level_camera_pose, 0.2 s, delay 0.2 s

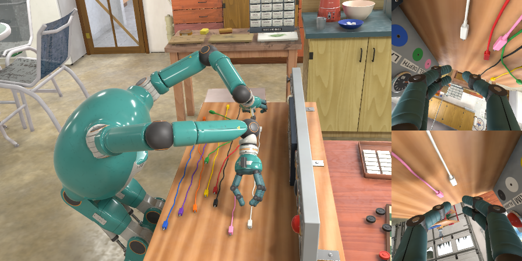R 97 814 1022, -11 71 -69, 89 -24 -39, 20, tips 0 -19 145, 12 18 146, -12 18 146. L 210 801 1646, 35 64 68, -94 28 22, 20, tips 0 19 145, 12 -18 147, -12 -18 147. Base. Camera 1717, -4 47 88, 100 8 0
R524704506489571431589476461020t500500500i500500500m500500500 L553700661535564568406528522020t500500500i500500500m500500500 B500500500

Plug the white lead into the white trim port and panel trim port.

R525709502484569429583471452020t500500499 L554710654513567573405529491020
